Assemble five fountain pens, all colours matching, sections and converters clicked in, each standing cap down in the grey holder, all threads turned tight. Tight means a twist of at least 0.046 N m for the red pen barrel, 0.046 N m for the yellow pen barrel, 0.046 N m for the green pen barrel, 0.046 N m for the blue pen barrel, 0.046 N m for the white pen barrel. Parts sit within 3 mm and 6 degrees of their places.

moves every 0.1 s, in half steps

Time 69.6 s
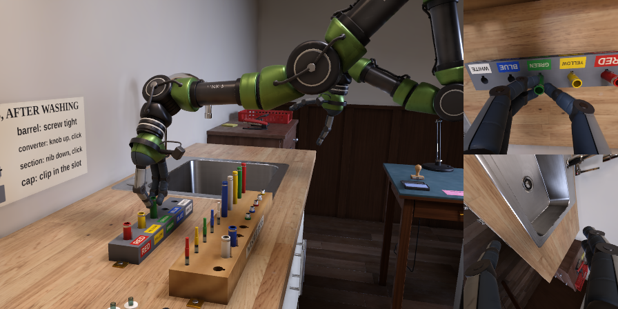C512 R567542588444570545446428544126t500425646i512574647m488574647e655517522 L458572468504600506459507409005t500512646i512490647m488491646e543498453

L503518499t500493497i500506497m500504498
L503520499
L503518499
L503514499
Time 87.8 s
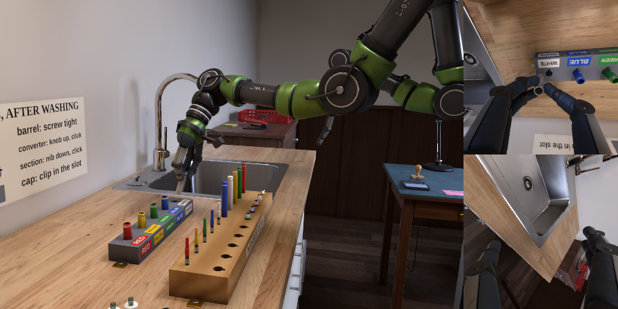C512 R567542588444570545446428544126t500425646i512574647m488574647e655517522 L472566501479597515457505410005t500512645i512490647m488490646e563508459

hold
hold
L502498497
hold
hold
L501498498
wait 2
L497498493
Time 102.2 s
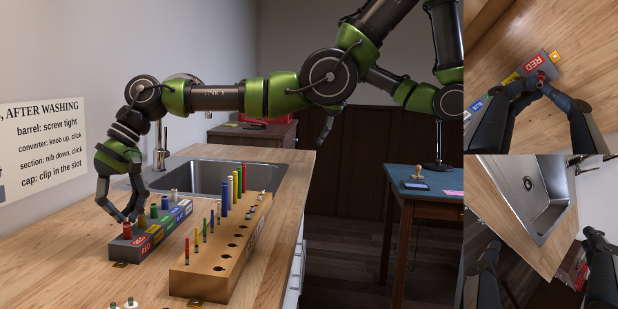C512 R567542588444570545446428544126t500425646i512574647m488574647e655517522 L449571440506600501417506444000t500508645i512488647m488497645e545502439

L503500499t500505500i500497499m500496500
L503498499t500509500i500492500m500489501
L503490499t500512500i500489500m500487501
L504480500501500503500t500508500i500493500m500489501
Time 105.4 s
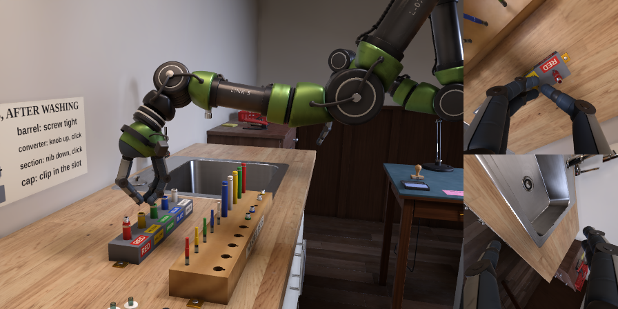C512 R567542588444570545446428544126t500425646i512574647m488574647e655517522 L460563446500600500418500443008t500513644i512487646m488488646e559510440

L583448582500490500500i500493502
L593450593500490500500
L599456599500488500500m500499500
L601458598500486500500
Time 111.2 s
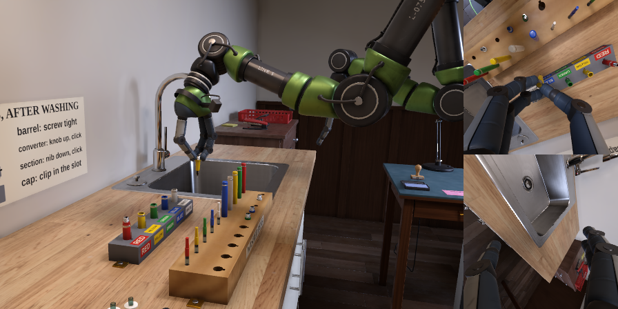C512 R567542588444570545446428544126t500425646i512574647m488574647e655517522 L480548475505600500422504437000t500507644i512488646m488497644e566512449

L400544419500514500500
L405542422500512500500
L418534435502508501500i500508497
L434526447502506501500
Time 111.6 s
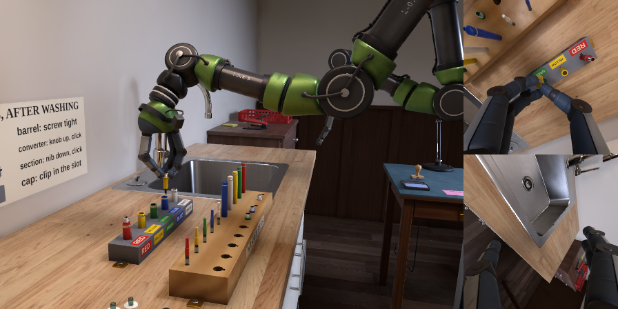C512 R567542588444570545446428544126t500425646i512574647m488574647e655517522 L464555462507600500418505443000t500507644i512488646m488497644e556508446

L457518464
L473512476
L487506487499502502500
hold
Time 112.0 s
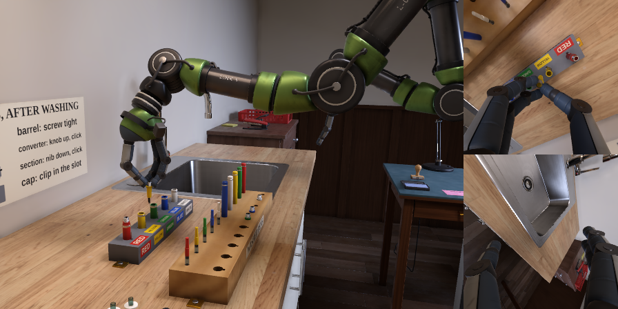C512 R567542588444570545446428544126t500425646i512574647m488574647e655517522 L457558457506600500417505444000t500507644i512488646m488497644e552506445

hold
hold
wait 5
L503498502
hold
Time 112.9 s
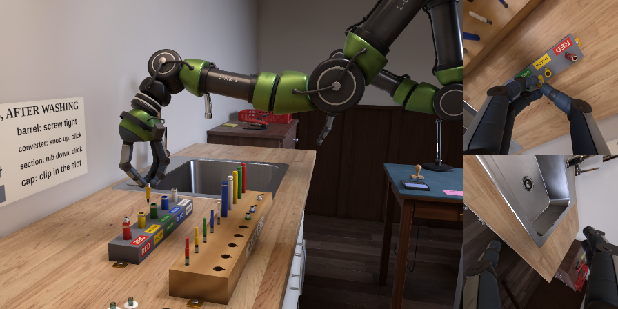C512 R567542588444570545446428544126t500425646i512574647m488574647e655517522 L457558457506600500417505444000t500507644i512488646m488497644e552506445

hold
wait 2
L498498496
L491498492
L483502489499500497500t500496499i500509497
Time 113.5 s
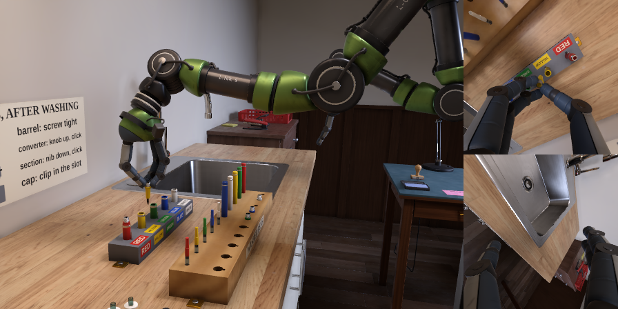C512 R567542588444570545446428544126t500425646i512574647m488574647e655517522 L457558457506600500417505444000t500507644i512488646m488497644e552506445

L481508488498500496500
L485512491
L493514493
L498520496
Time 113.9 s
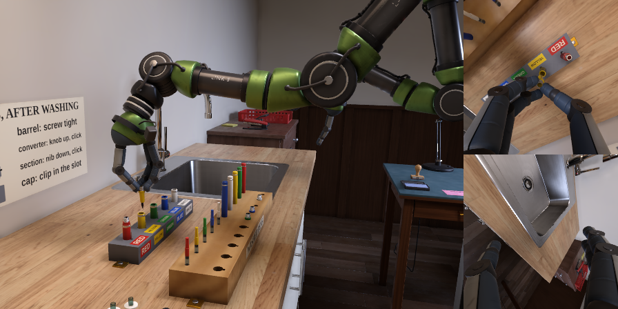C512 R567542588444570545446428544126t500425646i512574647m488574647e655517522 L454560455508600499417506444000t500508645i512489646m488497644e548503445

L501524498
L503528499
L503528499
L502528501
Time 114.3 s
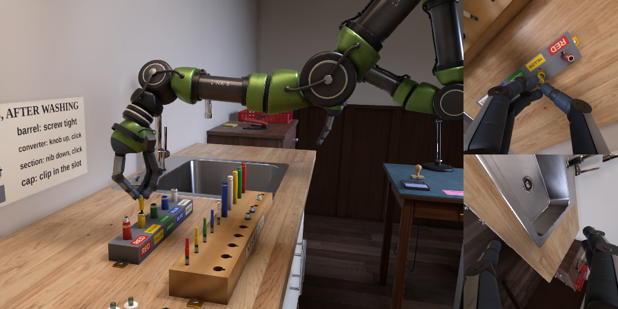C512 R567542588444570545446428544126t500425646i512574647m488574647e655517522 L454565455508600499417506444000t500508645i512489646m488497644e548503445

L503528499
L503528499
L503526499
L503522499
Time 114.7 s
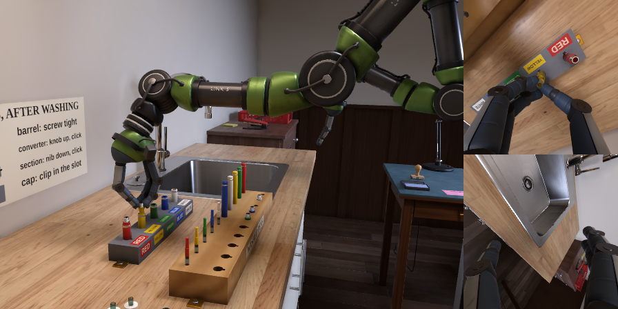C512 R567542588444570545446428544126t500425646i512574647m488574647e655517522 L454570455508600499417506444000t500508645i512489646m488497644e548503445

L502518501
L503512499
hold
hold
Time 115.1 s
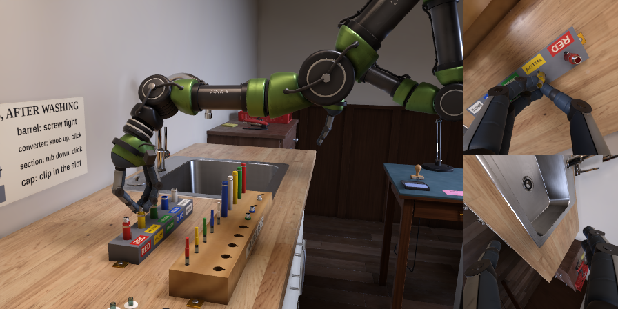C512 R567542588444570545446428544126t500425646i512574647m488574647e655517522 L453571455508600499417506444000t500508645i512489646m488497644e547502445

hold
L503502499i500507498
L503500499t500499499i500502499m500501500
Lt500501500i500499500m500499500
Lt500503500i500498500m500498500
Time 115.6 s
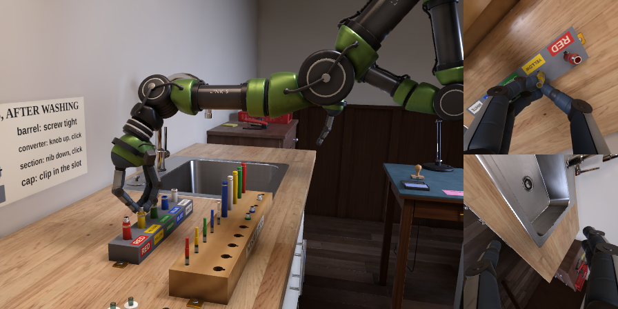C512 R567542588444570545446428544126t500425646i512574647m488574647e655517522 L453571455508600499417506444000t500509645i512487646m488497644e547502445

Lt500504500i500497500m500496500
L503496499t500505500i500496500m500495500
L503488499t500511501i500490500m500488502
L503480499501500503500i500493500m500488502
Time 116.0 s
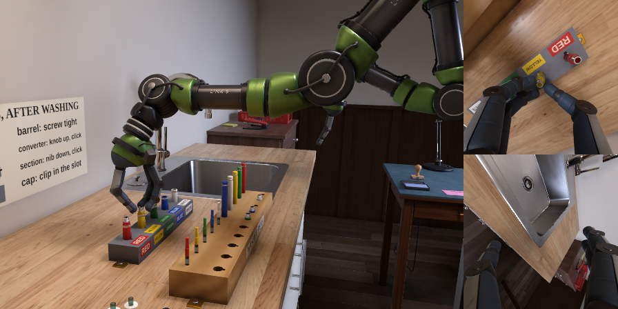C512 R567542588444570545446428544126t500425646i512574647m488574647e655517522 L453571455508600499417506444014t500516645i512481646m488489645e547503445

L509474501501500506500t500506501i500498500
L515474502502500508500t500502500i500501500m500494501
L526478507501500510500
L534486509501500510500
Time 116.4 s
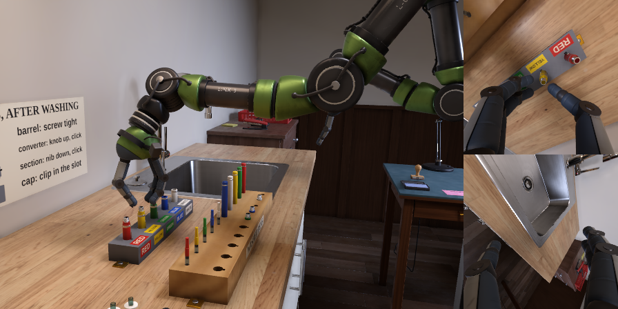C512 R567542588444570545446428544126t500425646i512574647m488574647e655517522 L456567456503600499417502444022t500520645i512481646m488482646e551506445

L531492510502500508500
L524498508
L512502503501500503500
L506508501
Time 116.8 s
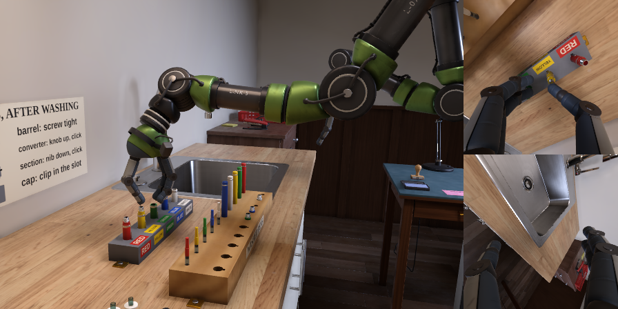C512 R567542588444570545446428544126t500425646i512574647m488574647e655517522 L459567457500600500417500444022t500520645i512481646m488481646e557509444

L503512499
L504514498
L504516498
L507522497
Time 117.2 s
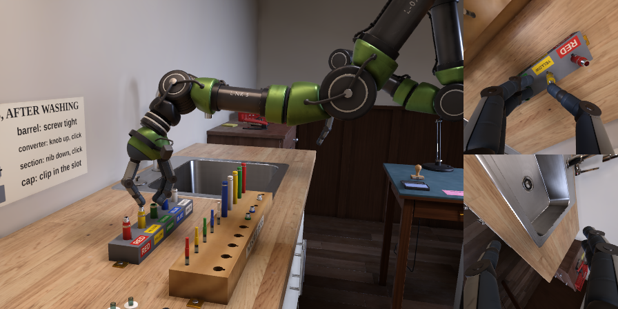C512 R567542588444570545446428544126t500425646i512574647m488574647e655517522 L459568457499600500417499444020t500519645i512481646m488481646e557509444

L507530497t500502501
L509534496
L509534496t500503502
Lt500504503
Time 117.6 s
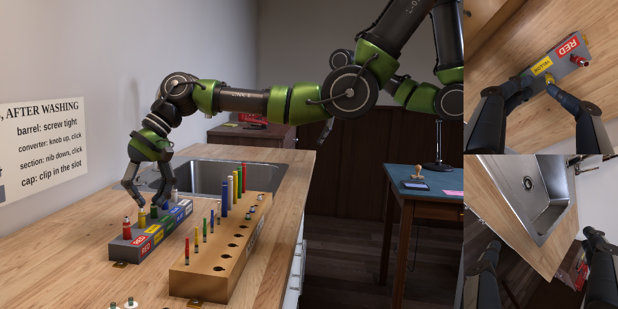C512 R567542588444570545446428544126t500425646i512574647m488574647e654517522 L459569457497600499417497444019t500517644i512481646m488481646e557509444

Lt500505503
hold
Lt500506504
Lt500507504
L511528497t500502502i500502500m500502500
L511520497t500490497i500511497m500511497
L509504496t500478490i500520492m500520492
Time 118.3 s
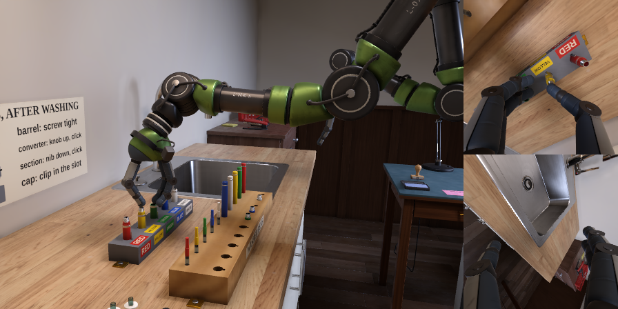C512 R567542588444570545446428544126t500425646i512574647m488574647e654517522 L459569457497600499417497445017t500518644i512483646m488484646e558509444

L508480498503496492500t500472485i500523489m500524489
L513454498503494495500t500480490i500515493m500515493
L520428503501492498500t500516508i500487506m500487506
L547430503500488500500m500486506
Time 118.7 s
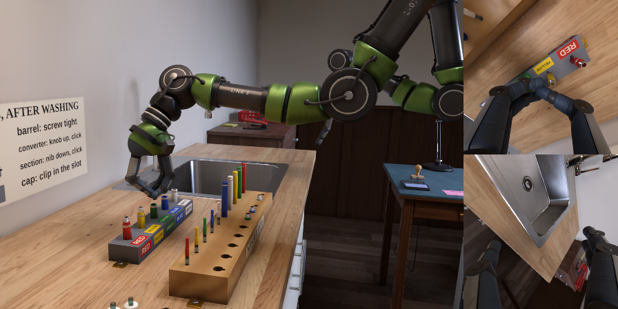C512 R566542588444570545446428544126t500425646i512574647m488574647e654517522 L460564457500600500418500442000t500502638i512495641m488496642e559510444

L576436507500484500500
L602448509500478500500
L624458513500474500500
L637470514500470500500
